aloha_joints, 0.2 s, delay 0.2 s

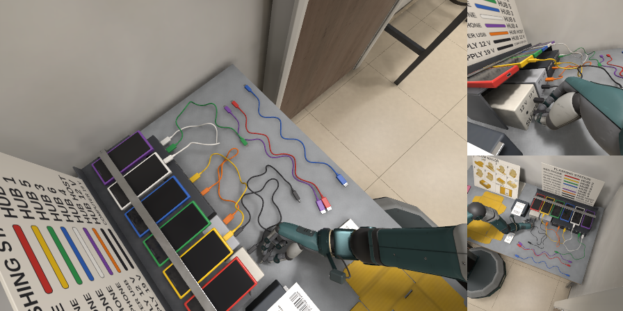R joints -47 80 91 -51 68, 469 489 40, -1 80 -60, 100 -2 -4, 1, tips 16 35 124, 16 57 125, 7 45 65. Torso joints 814. Base. Camera 541 501 719, 27 -16 -95, -64 -76 -5
[-0.816, 1.393, 1.591, -0.891, 1.183, 0.01, 0.016, 0.035, 0.124, 0.016, 0.057, 0.125, 0.007, 0.045, 0.065, 0.814, 0.000, 0.000, 0.000]

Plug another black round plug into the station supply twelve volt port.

[-0.817, 1.438, 1.572, -0.983, 1.263, 0.00, 0.017, 0.041, 0.123, 0.017, 0.051, 0.123, 0.007, 0.045, 0.065, 0.814, 0.000, 0.000, 0.000]
